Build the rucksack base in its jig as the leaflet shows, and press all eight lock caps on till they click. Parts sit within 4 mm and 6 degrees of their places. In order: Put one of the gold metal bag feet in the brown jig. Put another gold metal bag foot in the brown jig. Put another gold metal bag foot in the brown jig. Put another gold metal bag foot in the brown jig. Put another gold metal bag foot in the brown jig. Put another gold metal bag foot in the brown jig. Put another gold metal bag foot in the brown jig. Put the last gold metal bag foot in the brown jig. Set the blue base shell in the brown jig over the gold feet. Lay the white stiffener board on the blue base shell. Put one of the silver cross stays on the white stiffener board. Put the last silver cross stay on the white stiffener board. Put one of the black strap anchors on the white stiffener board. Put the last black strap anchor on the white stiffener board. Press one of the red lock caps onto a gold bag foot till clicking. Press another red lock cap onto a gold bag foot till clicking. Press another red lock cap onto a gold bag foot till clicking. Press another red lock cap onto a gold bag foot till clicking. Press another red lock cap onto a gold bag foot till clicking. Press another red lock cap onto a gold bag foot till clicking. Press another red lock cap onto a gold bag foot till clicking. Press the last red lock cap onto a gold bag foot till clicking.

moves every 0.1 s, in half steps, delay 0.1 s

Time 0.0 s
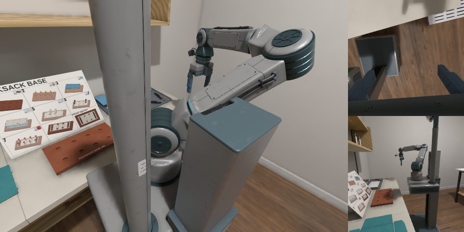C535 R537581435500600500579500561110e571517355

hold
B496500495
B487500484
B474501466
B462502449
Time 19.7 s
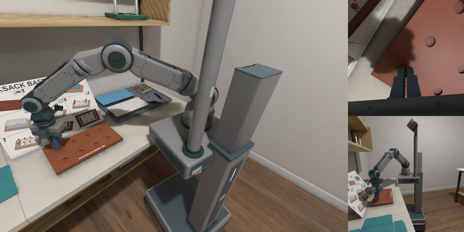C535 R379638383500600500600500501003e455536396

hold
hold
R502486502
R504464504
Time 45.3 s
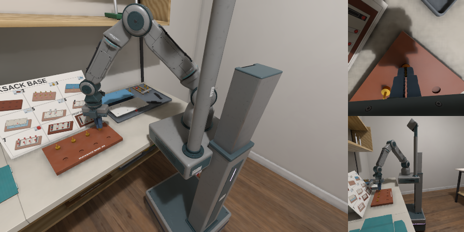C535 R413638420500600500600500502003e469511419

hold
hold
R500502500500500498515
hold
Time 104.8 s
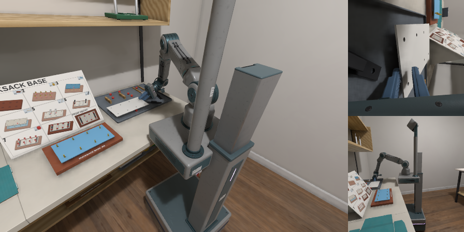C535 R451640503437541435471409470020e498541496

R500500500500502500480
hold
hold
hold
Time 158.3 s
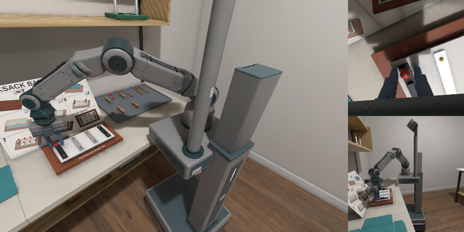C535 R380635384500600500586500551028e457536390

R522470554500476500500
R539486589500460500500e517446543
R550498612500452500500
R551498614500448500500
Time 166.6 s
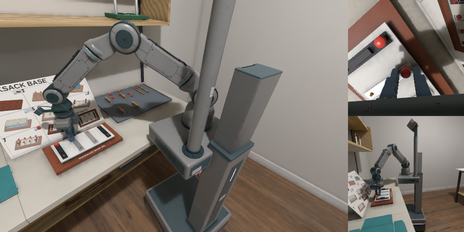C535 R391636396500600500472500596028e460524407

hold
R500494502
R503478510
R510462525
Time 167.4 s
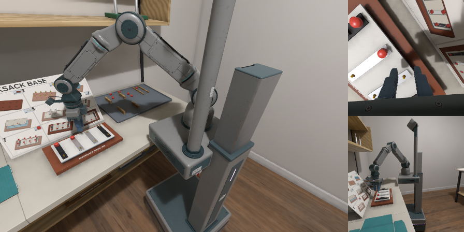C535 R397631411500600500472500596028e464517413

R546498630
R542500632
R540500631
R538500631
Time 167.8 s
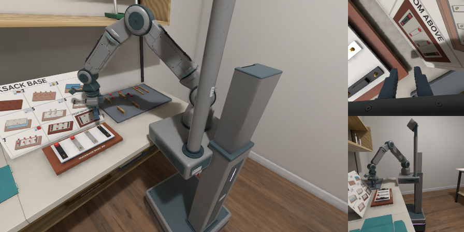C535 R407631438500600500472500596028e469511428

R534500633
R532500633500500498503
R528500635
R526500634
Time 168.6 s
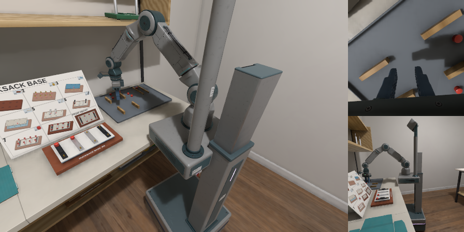C535 R419630493501600500472501596031e477515457

R514502637e505546563
R512500635502502502500
R508502625
R510508611
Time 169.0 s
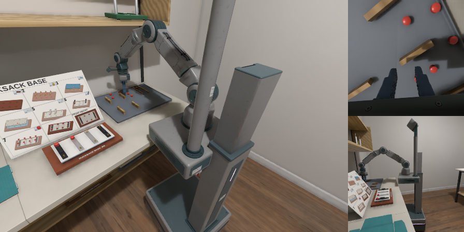C535 R422631521501600500473500596031e478525471

R506520579500500500500
R503528544
R499520516
R500508504
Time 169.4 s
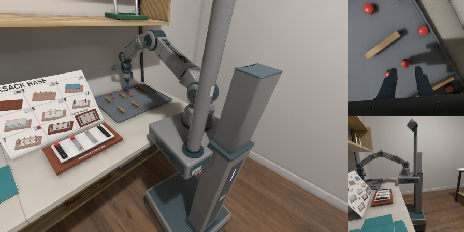C535 R424635536501600500473501596031e479536480

hold
hold
hold
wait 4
R500512496
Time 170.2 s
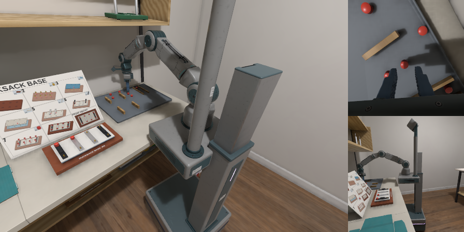C535 R423635536501600500473500596031e479537480

R500524494
R500534494
R500532498
R500530500
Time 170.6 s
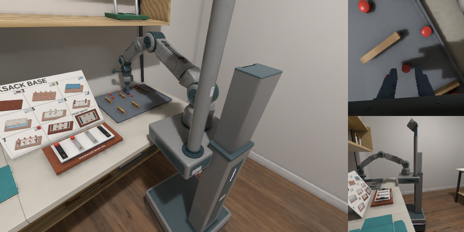C535 R424640535501600500473500596031e478538481

R500524500
R500516500
hold
hold
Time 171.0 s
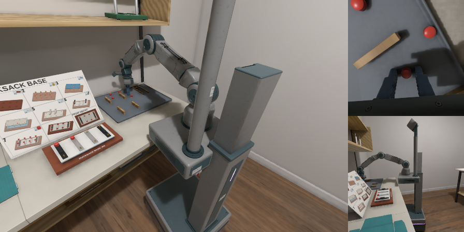C535 R423645535501600500473500596031e477541482

R500498500500500502469
hold
hold
hold
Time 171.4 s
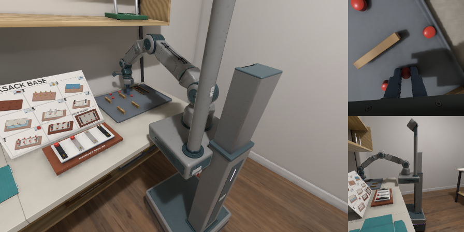C535 R423644535500600500473500596016e477541482

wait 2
R500476500
R500452496
R496432470
R491434437
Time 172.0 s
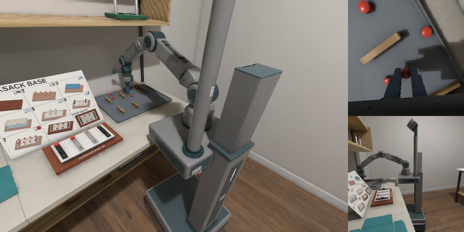C535 R423638534500600500473500596016e478538481

R483452402
R483478382500500498500
R480492374
R480494372
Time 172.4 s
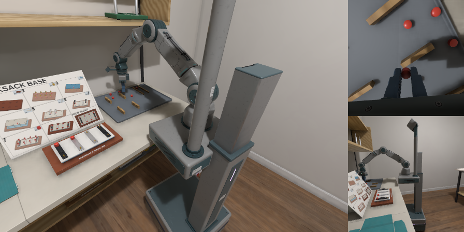C535 R420630514500600501473499596016e478524470

R480492372
R482492372
R480492372
R480494372
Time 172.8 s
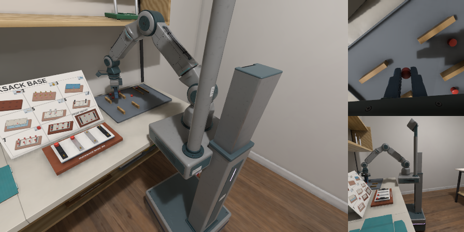C535 R415629487500600501473499596016e476516457

R480494372
R480494374
R482492374e489486429
R480492374
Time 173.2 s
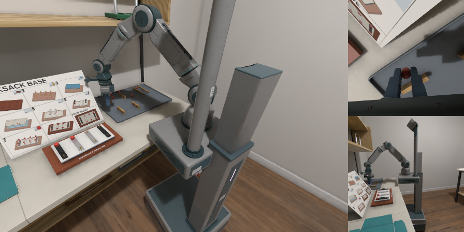C535 R411627461500600500473500596016e474511443

R480492372
R480494372
R480492372
R480492374
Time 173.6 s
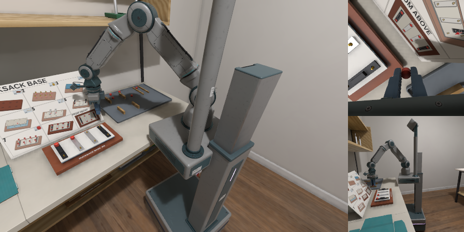C535 R406626435500600500473500596016e472509429

R481496380
R484502394
R490512425
R495522458
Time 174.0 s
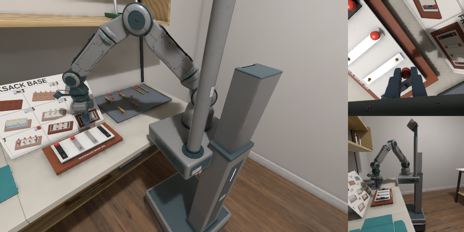C535 R402625411500600501473499596016e470510416

R497518484
hold
hold
R502500502
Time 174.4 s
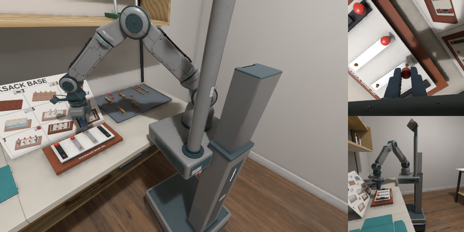C535 R401628408500600500473500596016e468512414

R500502502
R500514502
R502526504
R502532504
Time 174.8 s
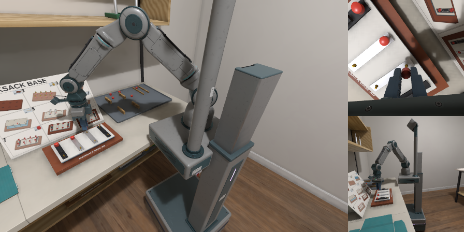C535 R402630408500600500473500596016e468513414

R500528502
R502526500
R500524500
R500522502
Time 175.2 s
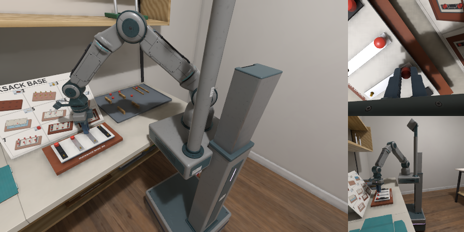C535 R402636408500600500473500596016e465516414

R502528502500498498500
hold
R502528502500500498500
hold
hold
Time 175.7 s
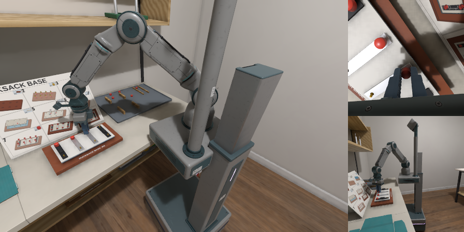C535 R401636408499600500472500596016e464516414

R502516502
R502504502500500498512
R502502502
hold
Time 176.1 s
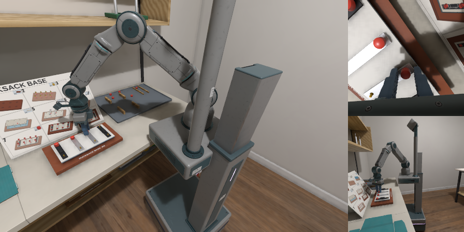C535 R402636408500600500472500596028e465516414

hold
R500494500
R502478506
R504462520
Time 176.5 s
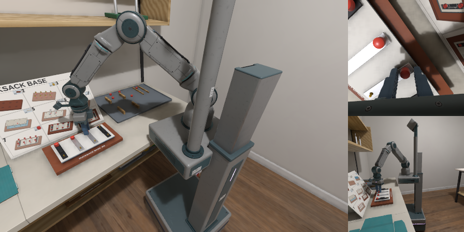C535 R402636409500600500472500596028e465516414

R513468561
R524488602
R531498625
R532500627
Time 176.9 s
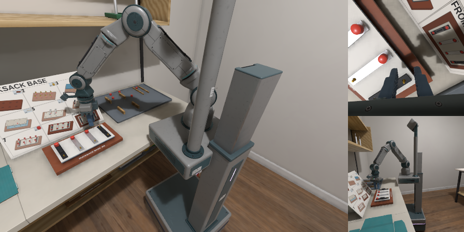C535 R405631423500600500472500596028e468512421

R530500627
R530500629
R530500629e516500557
R530500627e516502557
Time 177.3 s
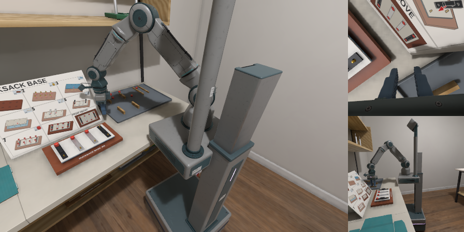C535 R412631449500600500472500596028e472510435

R530500627
R530500627500500500503
R530500627
R530500627
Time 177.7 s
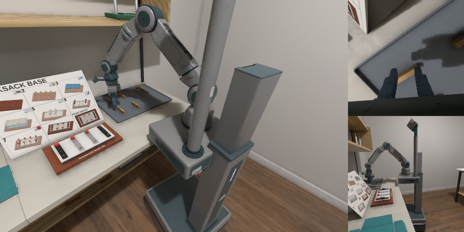C535 R419631475500600499472501596031e476511448

R530500627
R530502627
R530500627502500500500
R530500627
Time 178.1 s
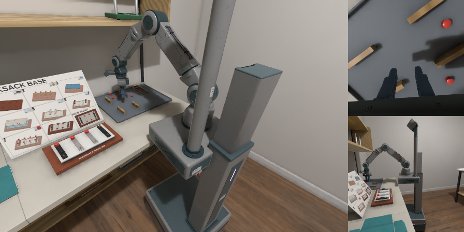C535 R425631502500600499472501596031e480515462

R529502619
R524508604
R517520571
R509528539
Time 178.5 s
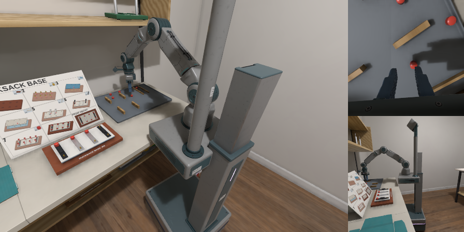C535 R431632525501600500472500596031e484522474

R503520512
R500508504
R500500500
hold
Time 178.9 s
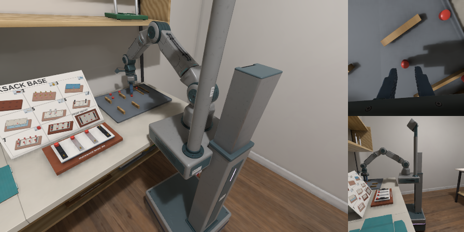C535 R432635528501600500472500596031e483526477

R500502500
R500512498
R500524498500502500500
R500532496
R500532498
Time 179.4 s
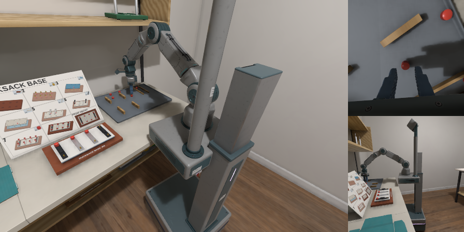C535 R432637527501600500473500596031e483528478

R500530500
R500526500
R500516500
hold
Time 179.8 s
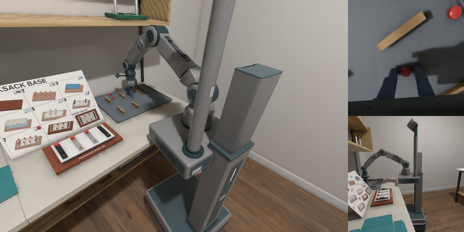C535 R432644527501600500473500596031e481531479

hold
R500498500500500500469
hold
hold
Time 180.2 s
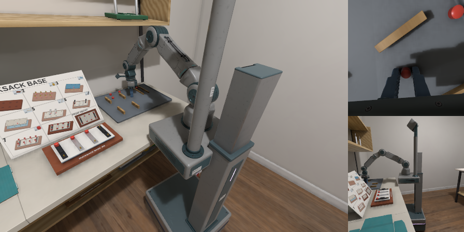C535 R432644527501600500473500596016e481532479

hold
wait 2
R500476500
R500448494
R495430463500504500500
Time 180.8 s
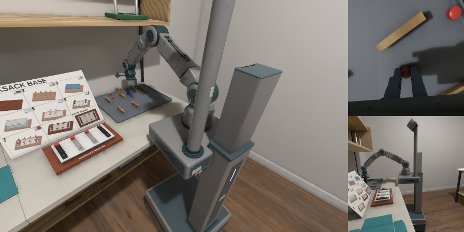C535 R432641527501600500473500596016e482531479

R490434427500510500500
R482454394500514500500
R479476376500518500500
R478490366498518500500
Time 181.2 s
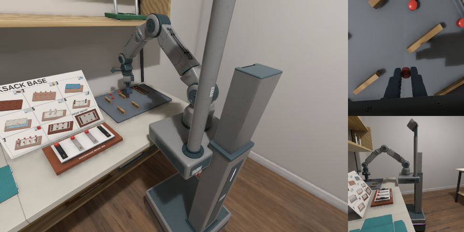C535 R429630511500600500480500598016e483518469

R478492364498518500500e482462418
R478492364500518500500e482468418
R478492366500518500500e486472421
R478492366500518500500
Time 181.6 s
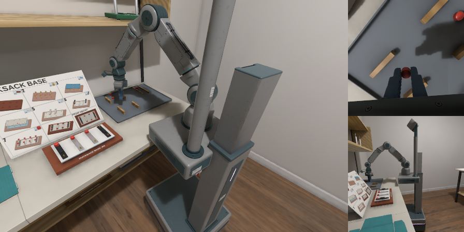C535 R424628483500600501494499600016e480510453

R478492368498520500500
R478492366498520500500
R478490366500518500500
R480490366500518500500
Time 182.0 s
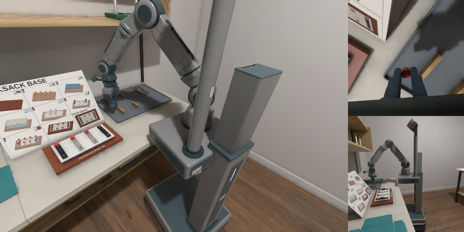C535 R419627456500600500508500600016e478506437

R478492368500518500500
R480496374498516500500
R482500388498516500500
R488510421500512500500
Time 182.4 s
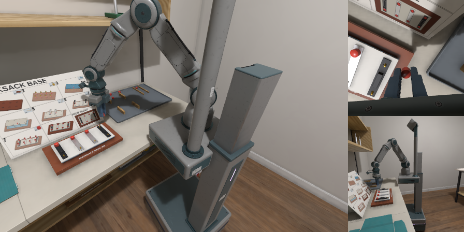C535 R414625429500600500520500598016e476504422

R492520453500506500500
R495518482
hold
R502500500
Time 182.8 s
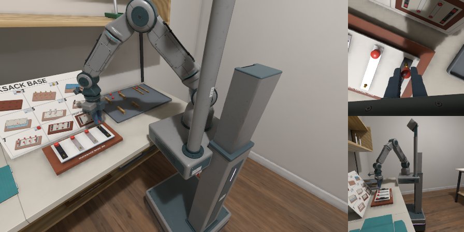C535 R413628420500600500524500597016e474506415

hold
R500502500
R500514502
R502526502500502498500
R502530502
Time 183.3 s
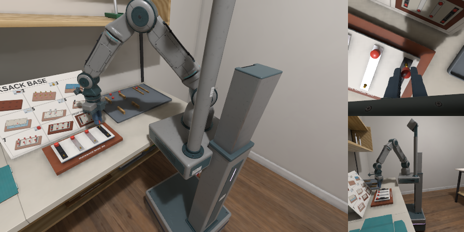C535 R413629420500600500524500597016e473507415

R500526502
R500524500
R500524500
R502524500
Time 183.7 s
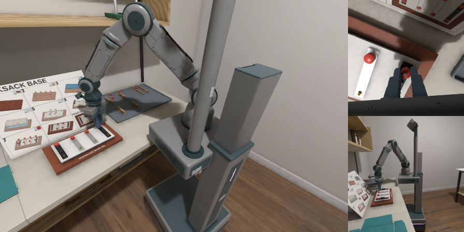C535 R413635420501600500525500597016e470510415

R502528500
R502528500
hold
hold
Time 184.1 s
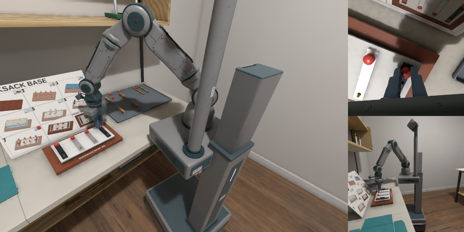C535 R413636420500600500525500597016e469511416

R502514500
R500504500500500498512
R500502500
hold
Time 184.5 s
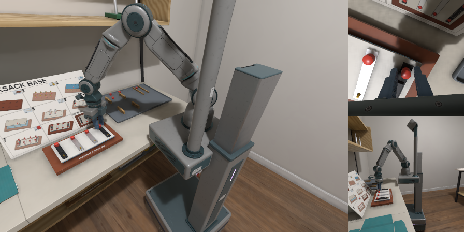C535 R413636420501600500525500597028e470511416

hold
R500494502
R501478508
R502464522
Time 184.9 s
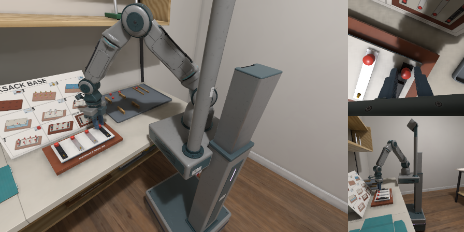C535 R413635420501600500525500597028e470511415

R503470562
R502486604
R498498628
R498500630
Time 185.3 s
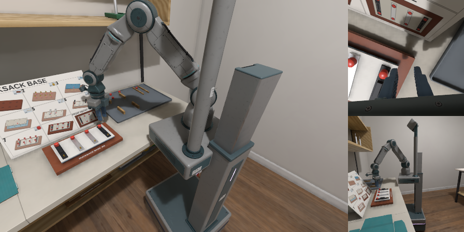C535 R413630436500600500525500597028e472508422

R494500630
R488500631500500500503
R484500631e489530565
R480502629e487536563
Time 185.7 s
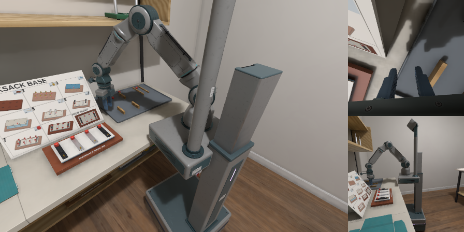C535 R412630463501600500525500597031e472511437

R478500627e487542563
R474500628500500502500e487550567
R470500628
R468502624
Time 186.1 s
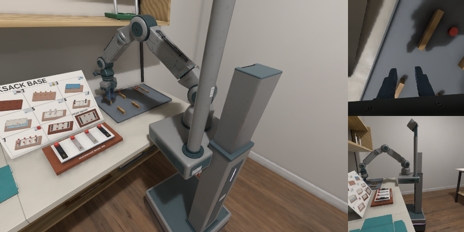C535 R407630489501600499524500597031e469520450

R469504614
R470508600
R479518569
R487526539
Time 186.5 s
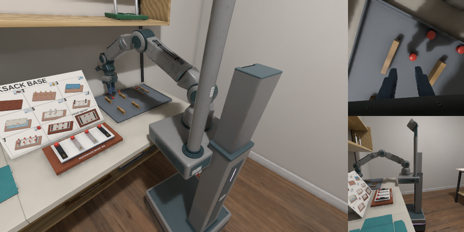C535 R401632512501600499524500597031e466535463

R495520514
hold
R500500500
hold
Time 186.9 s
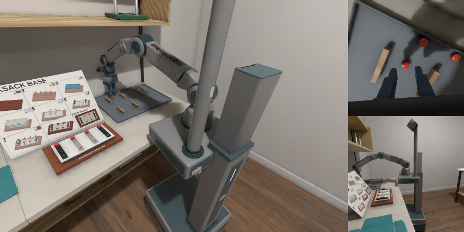C535 R401635515500600500524500597031e465541467

R500502500
R500512498
R500524496
R498532496500498500500
R500532498
